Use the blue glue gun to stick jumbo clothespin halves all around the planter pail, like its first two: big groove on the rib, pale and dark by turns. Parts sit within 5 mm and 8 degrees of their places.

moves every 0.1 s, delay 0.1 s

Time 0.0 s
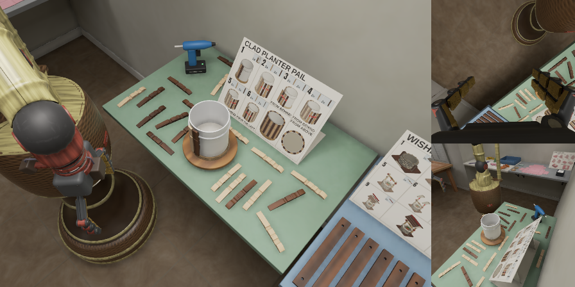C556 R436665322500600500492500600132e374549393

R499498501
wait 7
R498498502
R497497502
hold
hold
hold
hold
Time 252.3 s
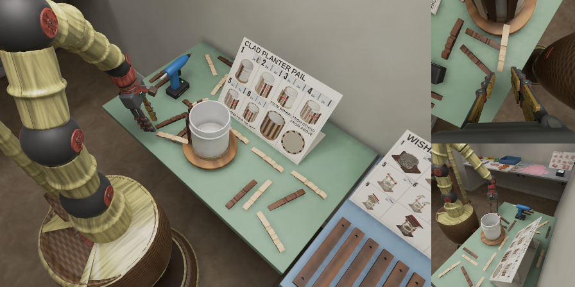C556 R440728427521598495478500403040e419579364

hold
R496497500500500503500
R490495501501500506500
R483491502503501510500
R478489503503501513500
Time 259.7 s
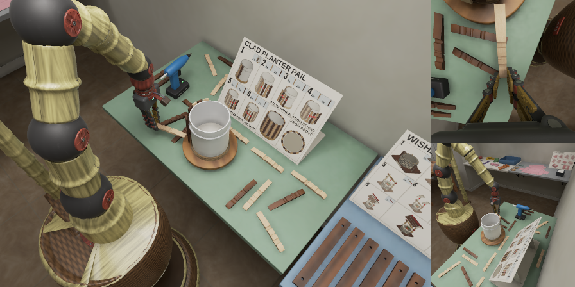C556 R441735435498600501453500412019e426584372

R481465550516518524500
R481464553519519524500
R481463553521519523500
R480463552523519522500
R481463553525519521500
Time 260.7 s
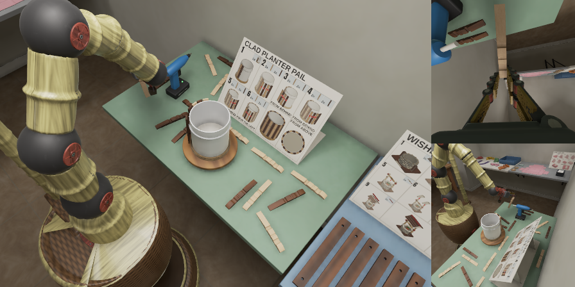C556 R424706481458553574413499451019e430587369

R503518500533503517500
R505516497527502513500
R503510496518501509500
R500503496509501504500
Re492520481
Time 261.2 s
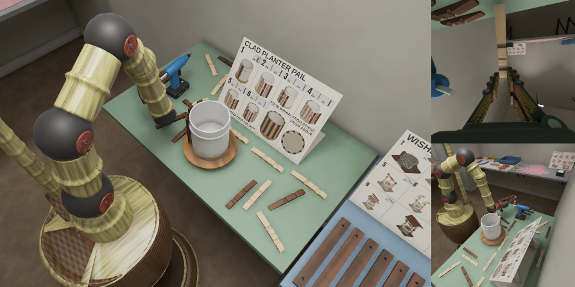C556 R425713483455502589411499455019e443610392

R500498498501500500500
hold
hold
hold
R500503497
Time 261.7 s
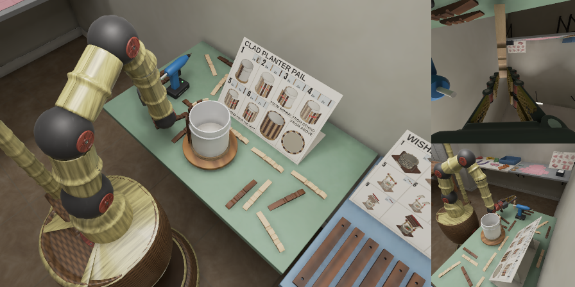C556 R425713483455500589411500455019e443613394

R501507495
R504509491499500499500
R507507487497500498500e504500493
R509505480494500497500
R510504476490500495500
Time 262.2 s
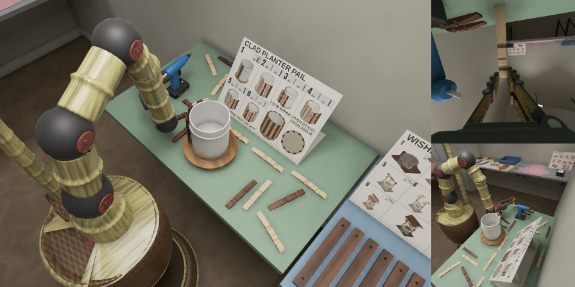C556 R427717479455504589411500455019e445614393

R512506474487500493500
R512510474484500492500
R512513475482500492500
R510515477481500491500
R509516481482500491500
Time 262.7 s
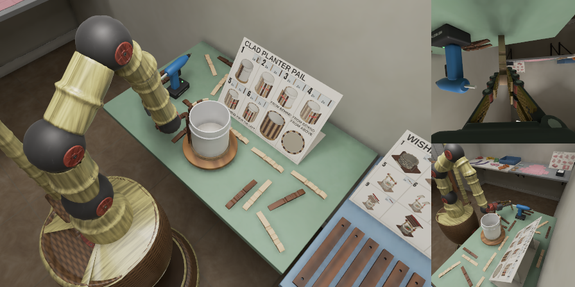C556 R433722466457531585411500455019e444603379

R507517484482500491500
R506518487482500491500
R505517489482500491500
R505515491483500491500
R504515491483500491500
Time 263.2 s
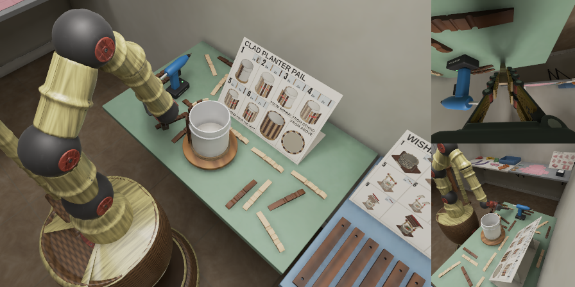C556 R436731459464559572411500455019e439595372

R502514493483500491500
R501513495483500492500
R501512497483500492500
R501511498483500491500
R500508499484500491500
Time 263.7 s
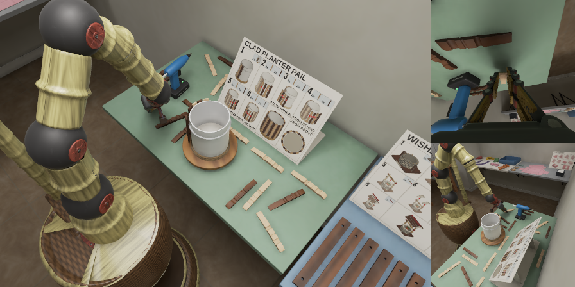C556 R438740457476584548411499455019e434591375

R499507499485500492500
R499506500486500493500e496498525
R499505500487500494500
R499504500488500494500
R500505499488500494500
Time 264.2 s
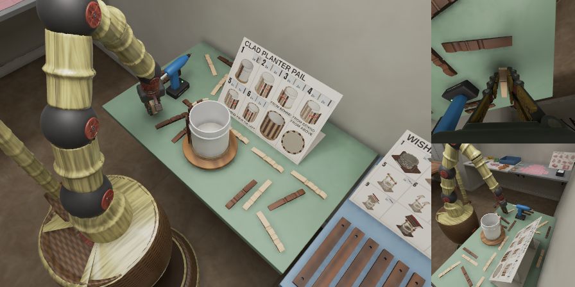C556 R437743457487595527411500455019e431588385

R501503500490500494513
R501501499493500496500
hold
hold
hold
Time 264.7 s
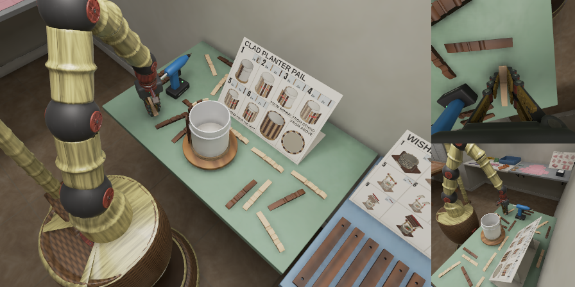C556 R437745458494599512411500455021e429590390

hold
hold
hold
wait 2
R500491498
R499483497499500500540
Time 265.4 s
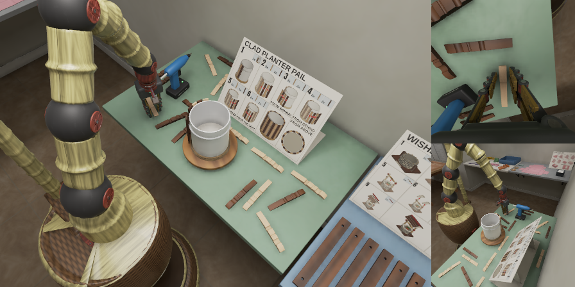C556 R437745458494599512411500455032e429590391

R492473495494497497540
R484468496486494492540
R479469506476489485540
R480474519468486479540
R490478535467486475539
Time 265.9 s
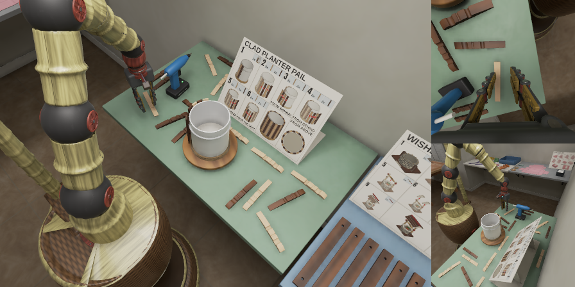C556 R433734456501600499414500450037e422588389

R500480544469487475500
R510482547473488476500
R517483550477488478500
R523485552481489480500
R526487553485491482500
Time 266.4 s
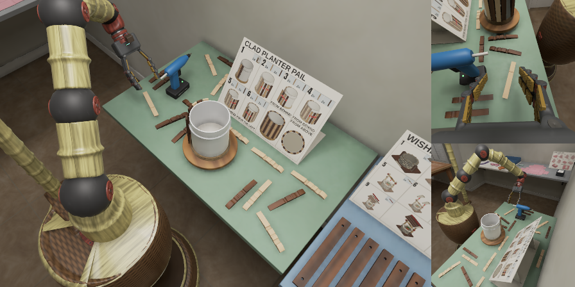C556 R432723480548574452430499429080e408616423

R525491545489493485500
R519494532492495489500
R512495518495496492500
R506497506
R502498500
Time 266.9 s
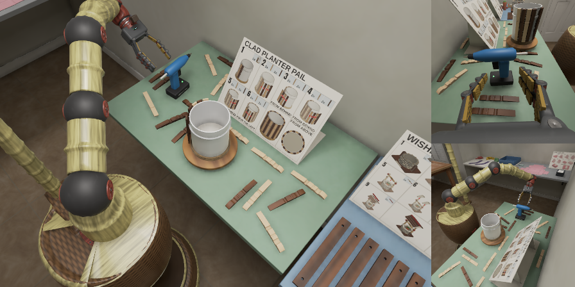C556 R443719500566551445437499422080e406644440

hold
hold
R503501496
R508504492
R515508486501499500500
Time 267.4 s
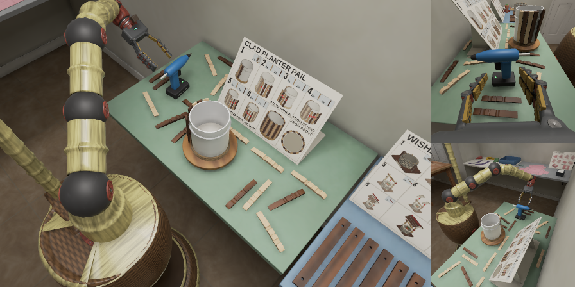C556 R444719501568550446438500421080e406645440

R521512482501498500500
R523514480500498500500
R523515481
R522514483
R519511485
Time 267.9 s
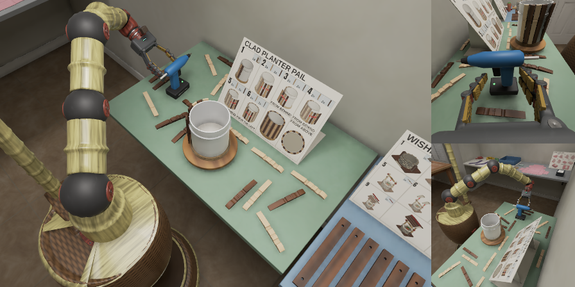C556 R453725493569550448440500420080e411638437

R512507489
R506503493
R502500497
hold
hold
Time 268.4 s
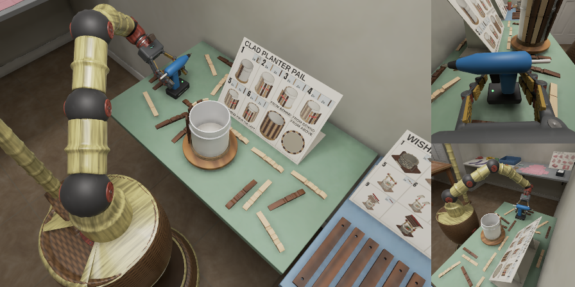C556 R460731488569550448440500420080e414637436

R500498498500500500482
hold
hold
hold
hold
hold
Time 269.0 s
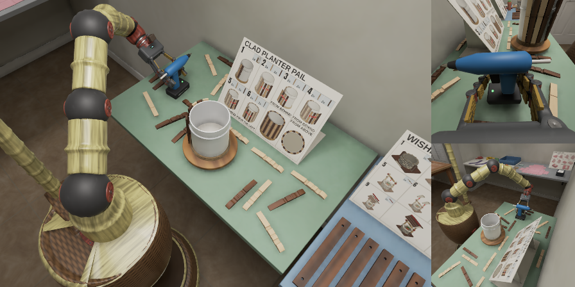C556 R460731488569550448440500420063e414637436

hold
hold
R500498498500500500491
hold
hold
R500498499
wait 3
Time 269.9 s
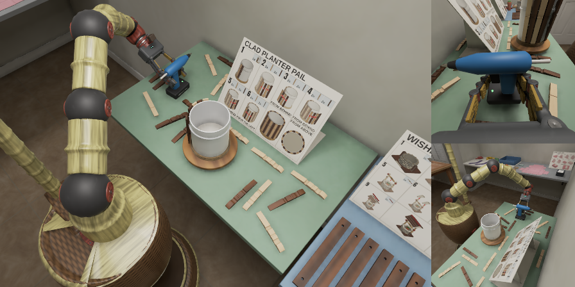C556 R460731488569549448440500420055e414637436

hold
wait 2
R500494498
R500490497
R499483492500503501500
R496480484500506501500
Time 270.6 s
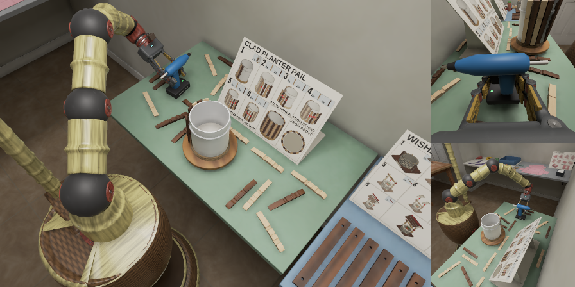C556 R460729488569550447440500420053e414636436

R492481472499512501500
R488484460498517502500
R487488454498520502500
R486488451498522503500
R486488450497522503500
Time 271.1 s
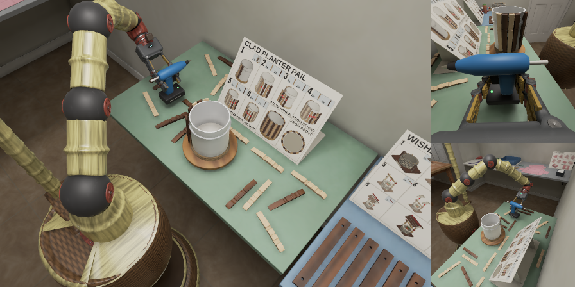C556 R455722470551550430421496439053e417628431

R486488451498522503500
R485489451498523503500
R485489451498523504500
R485488451499522504500
R486488451499522504500
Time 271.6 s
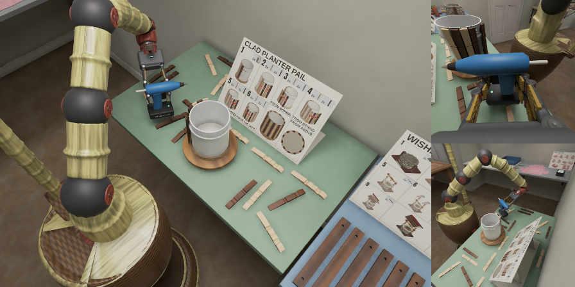C556 R447717445518550415404489474053e425617423

R486489453499522504500
R487490457499520504500
R490491467500516503500
R493493478500511502500
R497496490
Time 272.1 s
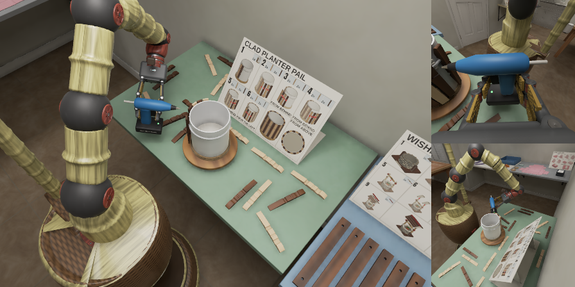C556 R441713424486550414402483506053e433605410

R499498496
hold
hold
R504499497
R508500496
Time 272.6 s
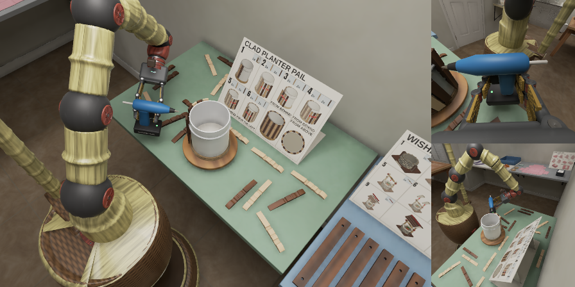C556 R440712423484549415402482509053e434604409

R512501495
R514501495
R513501495
R510500496
R505499497
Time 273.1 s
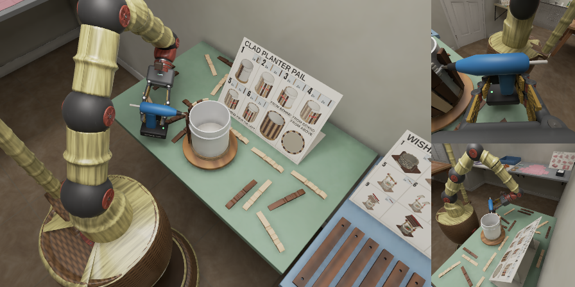C556 R446714421483549415402482509053e437605409

hold
hold
R500498499500500500495
hold
hold
hold
